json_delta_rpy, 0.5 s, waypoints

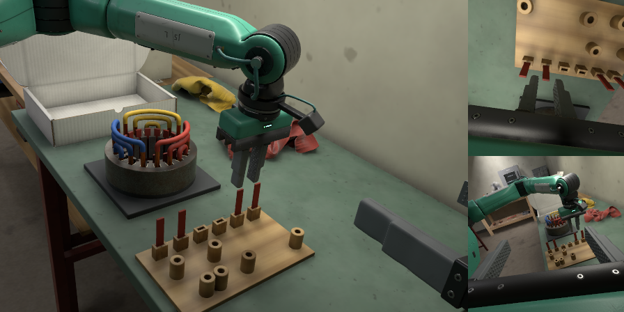R 467 -247 316, 16 99 -7, 98 -16 -12, 110. L 615 96 112, -1 8 -100, -100 3 1, 23. Camera 170 -353 496, 59 64 -48, 76 -64 9

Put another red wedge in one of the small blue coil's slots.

{"right": {"position": {"x": 0.1, "y": 0.6, "z": 0.1}}, "left": {"position": {"x": 0.3, "y": -0.2, "z": -24.9}, "rotation": {"roll": -0.1, "pitch": -0.1, "yaw": 0.9}}}
